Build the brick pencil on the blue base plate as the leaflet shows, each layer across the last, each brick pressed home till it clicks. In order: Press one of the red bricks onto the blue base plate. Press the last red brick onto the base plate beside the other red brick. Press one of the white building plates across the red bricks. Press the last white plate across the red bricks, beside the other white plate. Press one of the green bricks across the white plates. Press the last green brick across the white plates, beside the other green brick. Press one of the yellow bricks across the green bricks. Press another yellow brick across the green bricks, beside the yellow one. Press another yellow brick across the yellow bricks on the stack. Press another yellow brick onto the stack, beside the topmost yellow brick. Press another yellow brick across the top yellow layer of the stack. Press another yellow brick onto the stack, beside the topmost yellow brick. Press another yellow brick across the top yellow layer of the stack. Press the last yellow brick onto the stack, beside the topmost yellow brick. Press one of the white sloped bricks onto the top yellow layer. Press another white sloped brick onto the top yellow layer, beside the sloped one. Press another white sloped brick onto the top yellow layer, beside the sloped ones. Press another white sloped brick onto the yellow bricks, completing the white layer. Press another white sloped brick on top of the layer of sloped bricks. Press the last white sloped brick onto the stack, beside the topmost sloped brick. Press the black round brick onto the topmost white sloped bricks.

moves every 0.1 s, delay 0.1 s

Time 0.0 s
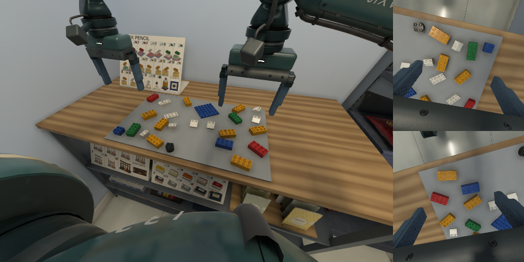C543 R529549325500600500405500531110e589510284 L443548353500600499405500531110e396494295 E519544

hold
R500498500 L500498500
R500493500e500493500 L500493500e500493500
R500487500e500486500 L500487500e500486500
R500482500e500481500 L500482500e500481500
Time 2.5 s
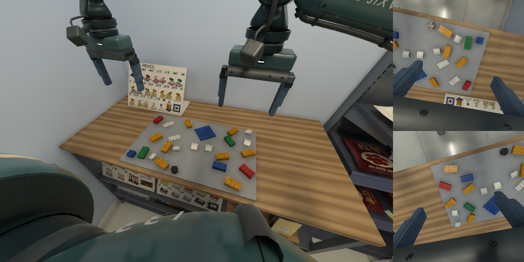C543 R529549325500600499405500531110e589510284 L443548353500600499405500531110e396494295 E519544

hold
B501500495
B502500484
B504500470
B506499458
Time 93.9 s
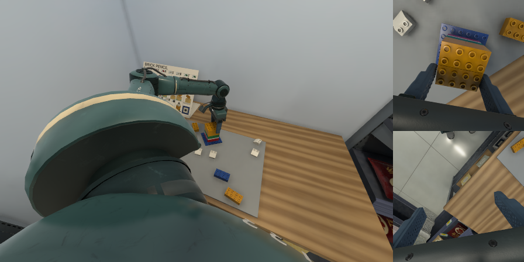C542 R580549250499600500450500587110e605512182 L523622389498600500476500597072e457549360 E560543

hold
L500498500
L500488500
L497478500500501500500
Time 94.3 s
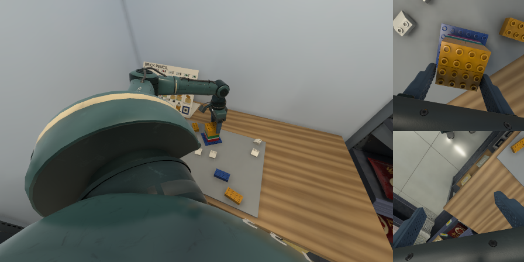C542 R580549250499600500450500587110e605512182 L523622389498600500477500597069e457549360 E560543

L482480499500509500500
L465488498500517500500
L453496497500523500500
L449502497500526500500
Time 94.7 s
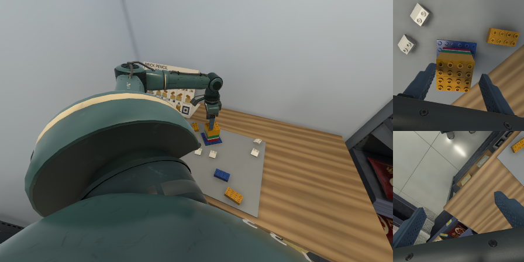C542 R580549250499600500450500587110e605512182 L513614388499600500494500600069e449544358 E560543

L449508497499525501500
L450513497499525501500
L450515497500525500500e472486482
L449515498500525500500e476486482
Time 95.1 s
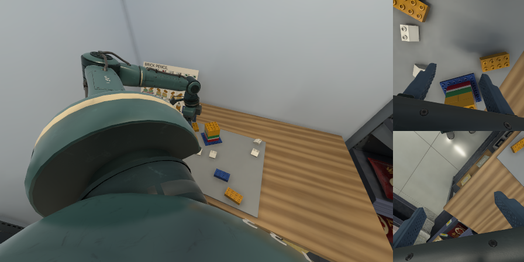C542 R580549250499600500450500587110e605512182 L490619387498600500533501594069e433535351 E560543

L450515497500526500500e480485483
L449515497500526500500
L450514498500525500500
L450515498500525501500
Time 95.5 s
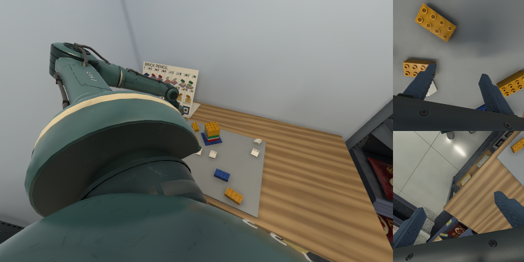C542 R580549250499600500450500587110e605512182 L467625386499600500567501575069e424529343 E560543

L458514498500521501500
L468512498500516500500
L482510499500510500500
L493508500
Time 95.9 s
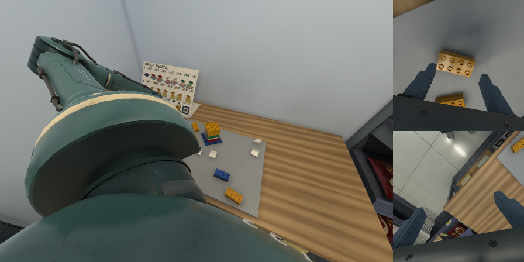C542 R580549250499600500450500587110e605512182 L450631385499600500585501553069e420525338 E560543

L499505501
L500502500
hold
hold
hold
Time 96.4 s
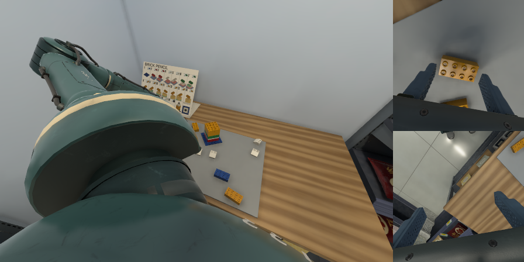C542 R580549250499600500450500587110e605512182 L450633385498600500586501551069e420526339 E560543

L500504499500501500500
L501509499
L501514500
L500516500
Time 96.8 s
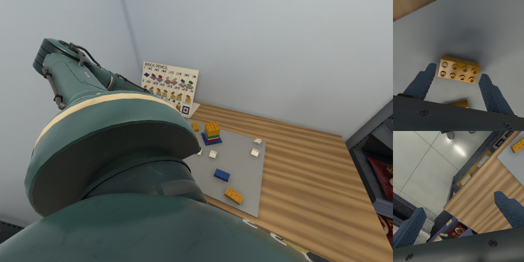C542 R580549250499600500450500587110e605512182 L450635385499600500586501550069e421526340 E560543

L500512500
L500506500
hold
hold
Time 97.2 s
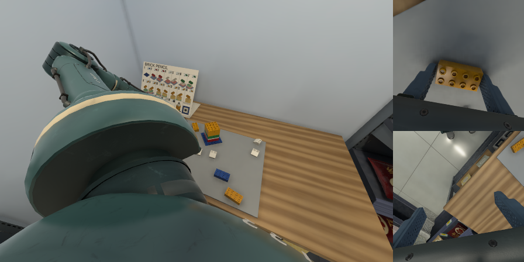C542 R580549250499600500450500587110e605512182 L450640385498600500586501551069e423529342 E560543

L500500500500500500460
L500500500500500500460
L500500500500500500460
L500500500500500500490
L500498500500500500490
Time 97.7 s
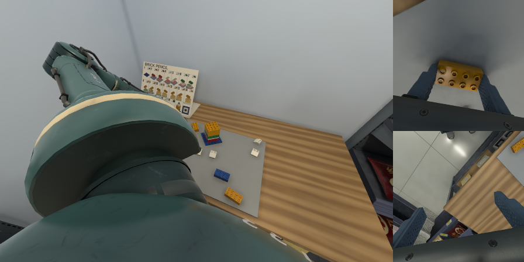C542 R580549250499600500450500587110e605512182 L450640384498600500586501551063e423529342 E560543

L501488500500500500490
L504479501
L517476501499502500500
L533478503499505500500
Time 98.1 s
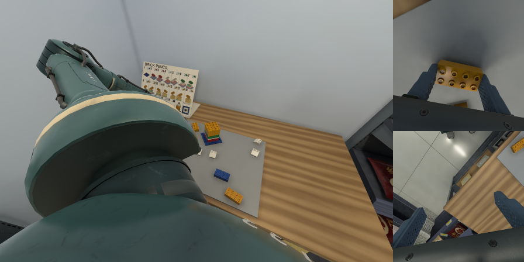C543 R580549250499600500450500587110e605512182 L451635385498600500586501551063e421527340 E560543

L543481504500505500500e505507506
L546482505500505500500
L547480505500506500500
L546481505500506500500
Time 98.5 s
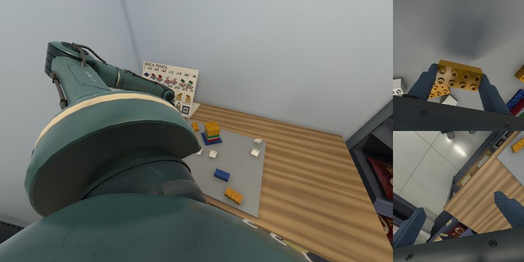C543 R580548250499600500450500587110e605512182 L468625387498600500590501544062e424528343 E560543

L546482505500506499500
L546482505499506500500
L547482504499506500500
L547485505500505500500
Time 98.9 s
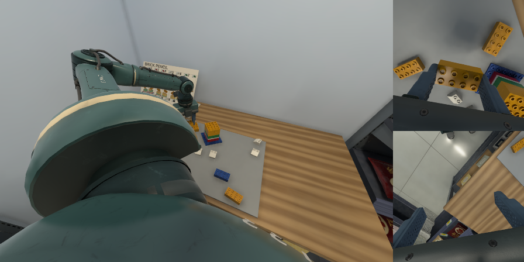C542 R580548250499600500450500587110e605512182 L489617389498600500593502535062e431534349 E560543

L549489505500506500500
L548494505500506500500
L540500505501505500500
L530503503501504499500e525508509
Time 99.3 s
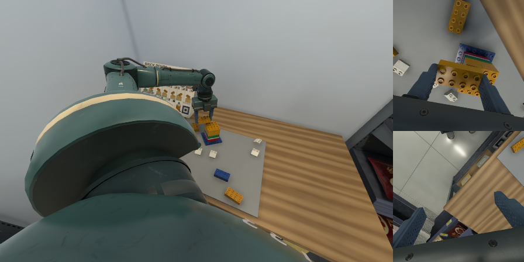C542 R580548250499600500450500587110e605512182 L510612391498600499596502527062e445542357 E560543

L517505502500502499500e516504505
L506507501e507502502
L500506500
hold
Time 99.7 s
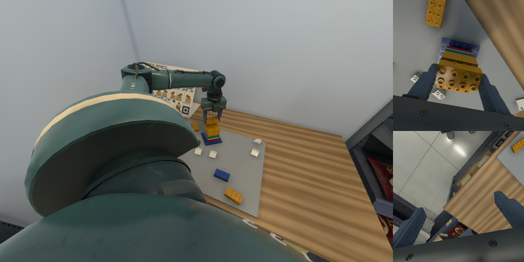C542 R580549250499600500450500587110e605512182 L518615392499600500597501524062e453545359 E560543

hold
hold
L500503499
L500505499501499500500
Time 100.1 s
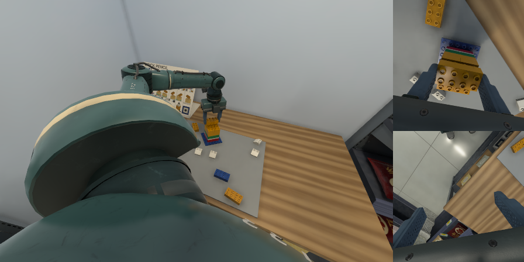C542 R580549250499600500450500587110e605512182 L518615392499600500597501524062e453545359 E560543

L501505499
L500504500
L500506500
L500509500
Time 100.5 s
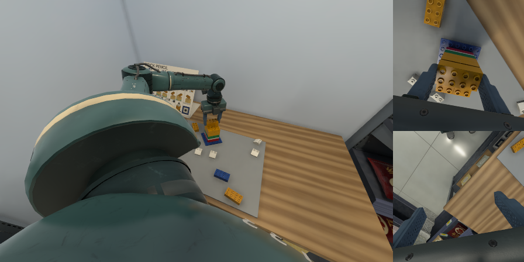C542 R580549250499600500450500587110e605512182 L518617392499600501597501525062e453546359 E560543

L500513500
L500517500
L500515500
hold
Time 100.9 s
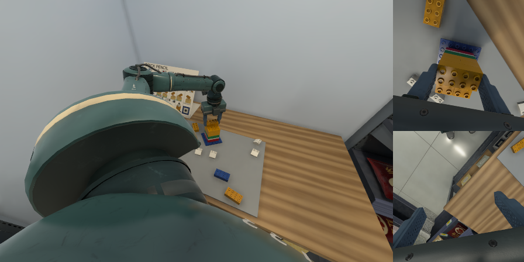C542 R580549250499600500450500587110e605513183 L519618393499600501597501525062e453546360 E560543

L499508500
L499503500
L500501500
hold
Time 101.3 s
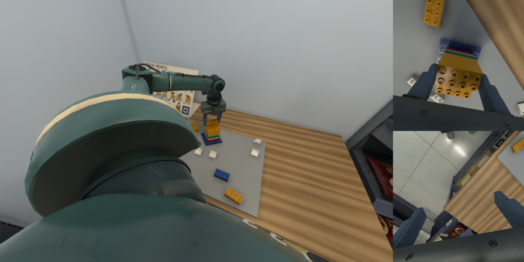C542 R580549250499600500450500587110e605512182 L518618392499600501597501525062e453546359 E560543

L500501500
hold
L500501500499500500510
L500501500499500500507
hold
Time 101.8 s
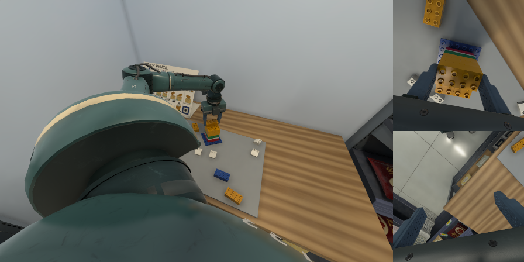C542 R580549250499600500450500587110e605512182 L518618392499600500597501525068e453546359 E560543

hold
L500498500
L500488500
L500478497500501500500
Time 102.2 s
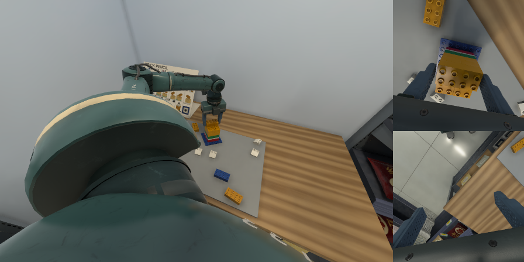C542 R580549250499600500450500587110e605512182 L518617392499600500597501525069e453546359 E560543

L503480482500506500500
L507489465500511500500
L509501455500513500500
L509510450500514500500
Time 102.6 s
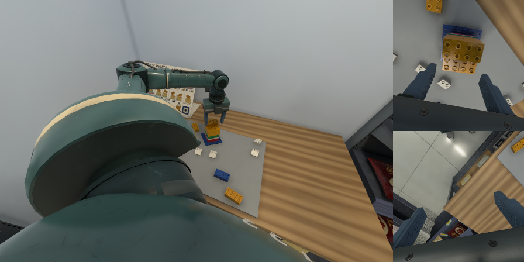C542 R580549250499600500450500587110e605512182 L521610381499600501599501513069e450544359 E560543

L509514449500515500500
L510515449499516500500
L510515449499515501500
L510514449499515500500e515509503
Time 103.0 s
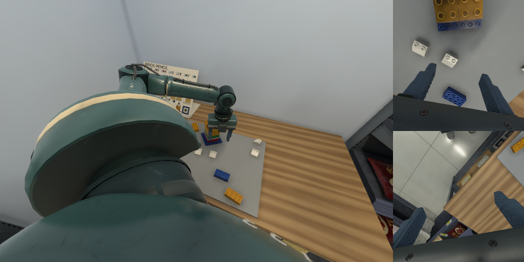C542 R580549250499600500450500587110e605512182 L525616359499600501600501490069e451545359 E560543

L510514449499515500500e518509504
L510514450500515500500e523512504
L510514449500515500500
L510514450499515500500
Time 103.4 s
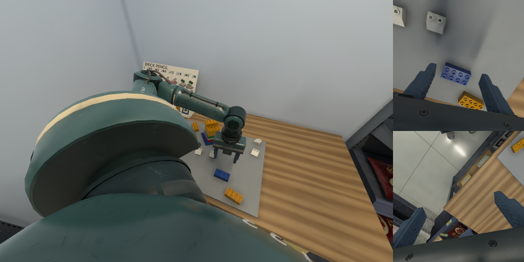C542 R580549250499600500450500587110e605512182 L529622336499600501594501467069e459550360 E560543

L510515450499515500500
L509514450500515500500
L507513459500512500500
L506512468499509500500
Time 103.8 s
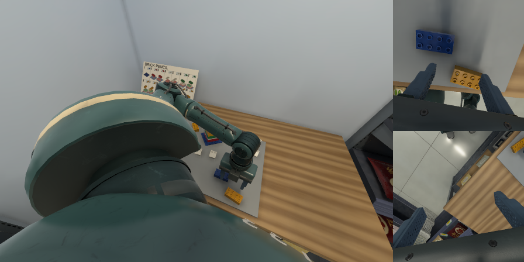C542 R580549250499600500450500587110e605512182 L534629312499600501584501445069e477562359 E560543

L504510482499505500500
L501508493500502500500
L500505499
L500502500
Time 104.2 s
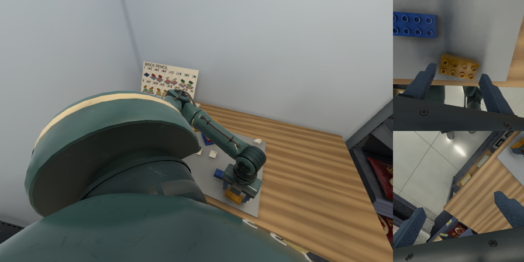C542 R580549250499600500450500587110e605512182 L535632307499600501581501441069e481565358 E560543

hold
hold
L500504501
L501509501500501500500
L501513501
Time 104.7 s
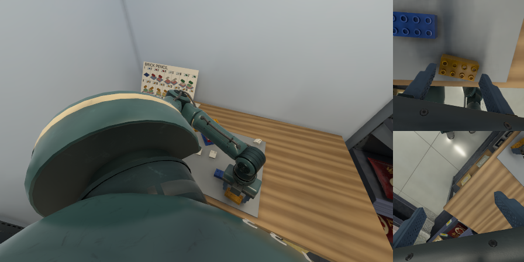C542 R580549250499600500450500587110e605512182 L535633308499600500581501441069e480565358 E560543

L500515500
L500511500
L500505500
hold
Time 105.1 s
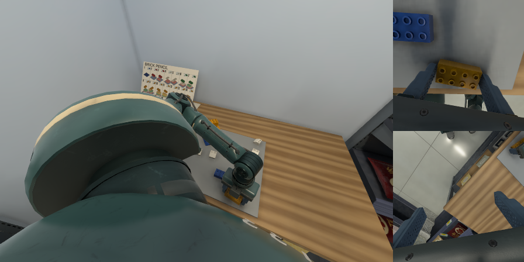C542 R580549250499600500450500587110e605512182 L535639308499600500580501440069e481568357 E560543

L500501500
hold
hold
L500500500500500500460
L500500500500500500460
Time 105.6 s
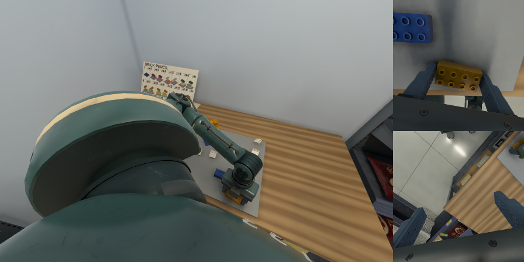C542 R580549250499600500450500587110e605512182 L535639308499600500580501440069e481568357 E560543

L500500500500500500460
L500500500500500500490
L499498500500500500490
L499488501500500500490
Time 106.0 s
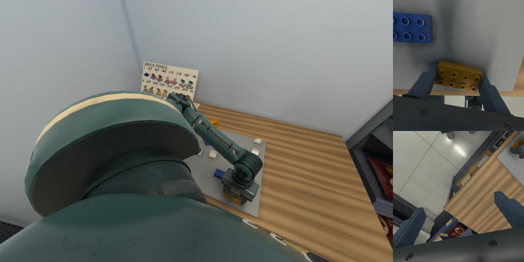C542 R580549250499600500450500587110e605512182 L535640308499600500580501440063e481568357 E560543

L499479505500498500500
L497478518500494500500
L494481533500489500500
L492483542500486500500
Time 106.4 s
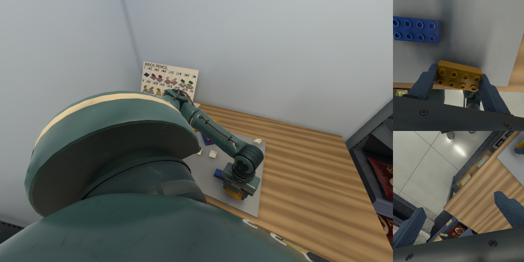C542 R580549250499600500450500587110e605512182 L534632311499600501583501444062e477564359 E560543

L492484545500485500500
L492484546500484500500
L491484547500484500500
L491484547501485500500
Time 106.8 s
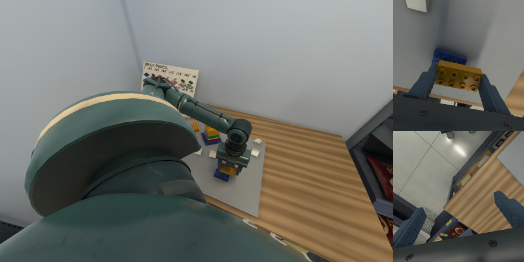C542 R580549250499600500450500587110e605512182 L530625331499600500594501465062e463554360 E560543

L492485546501485500500
L492485546500484500500
L491484546500484500500
L491484546500485500500
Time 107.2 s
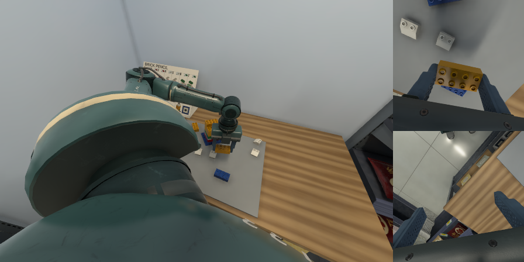C542 R580549250499600500450500587110e605512182 L527618352499600500599501488062e453547359 E560543

L491485546501485500500
L491485547501484500500
L492487544500485500500
L494499533500489500500
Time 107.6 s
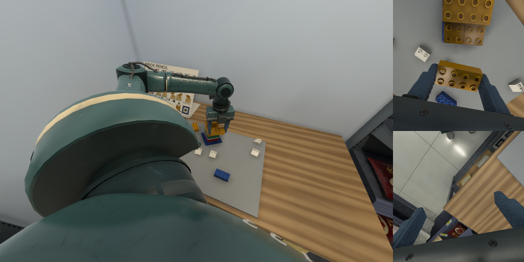C542 R580549250499600500450500587110e605512182 L522611373499600500599501513062e450544358 E560543

L496512521501493500500
L498515511
L499510504
L500505500
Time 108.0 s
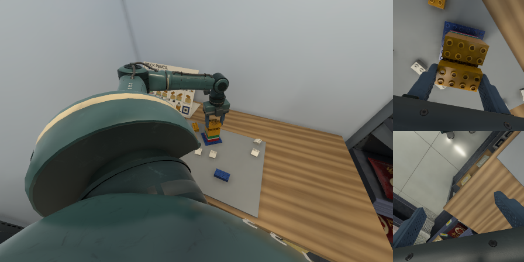C543 R580549250499600500450500587110e605512182 L520613383499600500597501524062e451545359 E560543

L500502500
hold
hold
L500501501
L500503503499500500500
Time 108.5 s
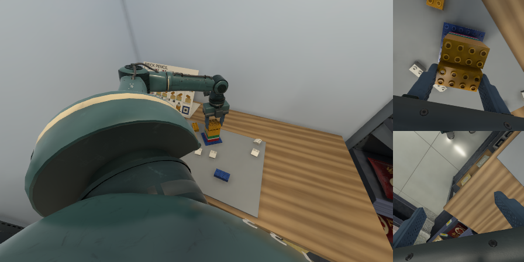C542 R580549250499600500450500587110e605512182 L520615384499600501597501524062e451545359 E560543

hold
L500502501
L500503500e501497501
L500504500
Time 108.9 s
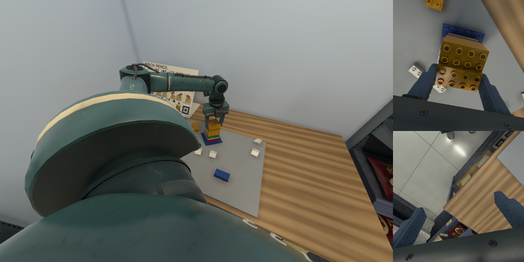C543 R580549250499600500450500587110e605512182 L520616384499600500597501524062e451546359 E560543

L500505500
L500510500
L500514500
L500517500
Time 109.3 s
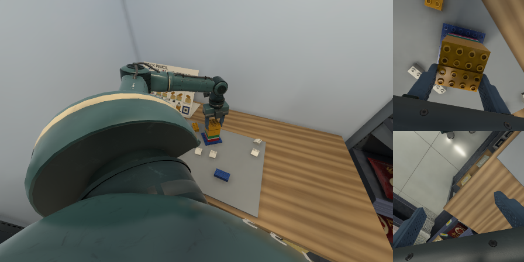C542 R580548250499600500450500587110e605512183 L521617385499600500597501524062e452545360 E560543

L500516500
L500514500
L500509500500500500500
L500503500
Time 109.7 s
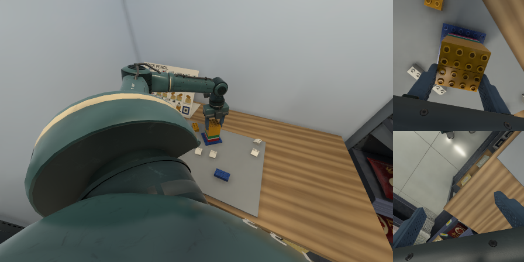C542 R580549250499600500450500587110e605512183 L521617385499600500597501524062e453545360 E560543

L500501500
hold
hold
hold
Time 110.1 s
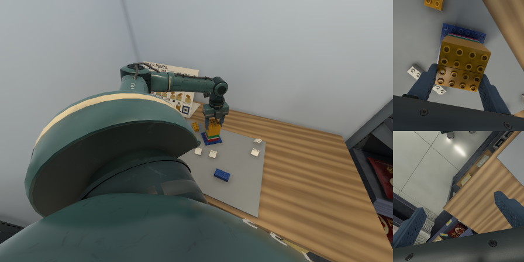C542 R580548250499600500450500587110e605512182 L520617384499600500597501524062e452545359 E560543

L500501500500500500510
L500501500500500500507
hold
hold
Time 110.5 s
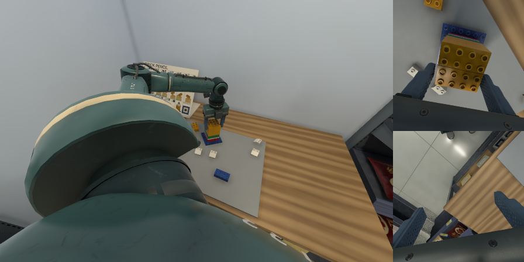C543 R580548250499600500450500587110e605512182 L520617384499600500597501524072e452545359 E560543

L500498500
L500489500
L498480502
L489481511
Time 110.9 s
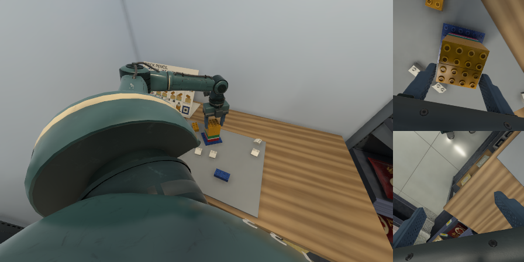C543 R580548250499600500450500587110e605512182 L520614384499600500597501524069e451545359 E560543

L480487521500501500500
L473494529500502500500
L469501532500502500500
L471513530501502500500
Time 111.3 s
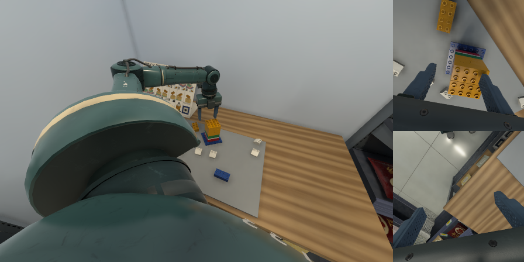C542 R580548250499600500450500587110e605512182 L511609394499600500597501522069e447542358 E560543

L475525527501502500500
L480534522
L483538518500501500500
L487535513
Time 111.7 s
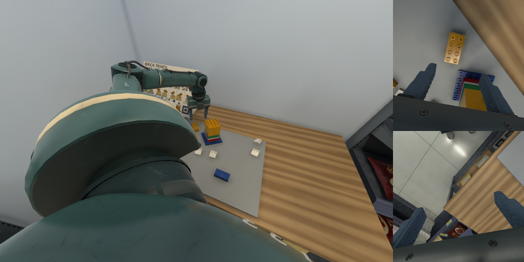C542 R580548250499600500450500587110e605512182 L500621405499600500598501520069e446543357 E560543

L491528510
L496518505
L498510502501500500500
L499505500
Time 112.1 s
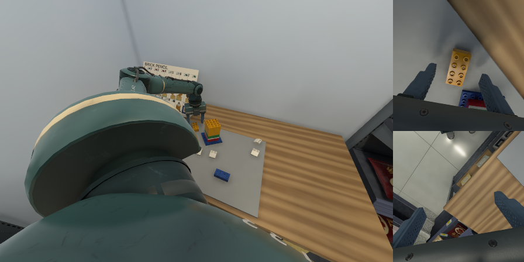C543 R580548250499600500450500587110e605512182 L497632409499600500598501520069e450547358 E560543

hold
hold
hold
L500500500500500500468
hold
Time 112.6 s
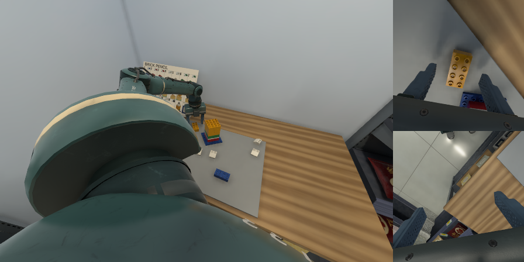C542 R580548250499600500450500587110e605512182 L497633409499600500598501520069e450547358 E560543

hold
hold
hold
hold
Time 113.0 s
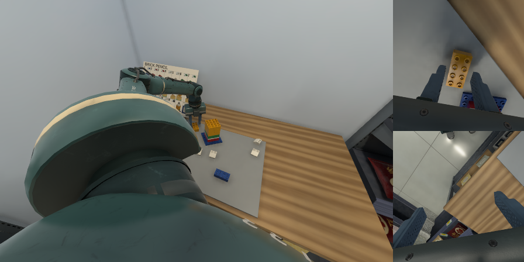C542 R580548250499600500450500587110e605512182 L497633409499600500598501520037e450547358 E560543

L501501500
L501503498500501500500
L500508498
L499514499
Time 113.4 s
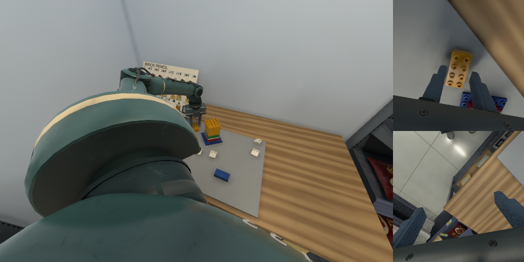C542 R580548250499600500450500587110e605512182 L497634408499600500598501519037e450548358 E560543

L500515500
L500510500
hold
hold
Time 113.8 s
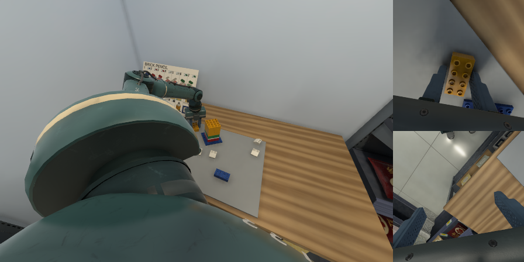C543 R580548250499600500450500587110e605512182 L497639408499600500598501519037e452550358 E560543

L500500500
hold
hold
L500500500500500500462
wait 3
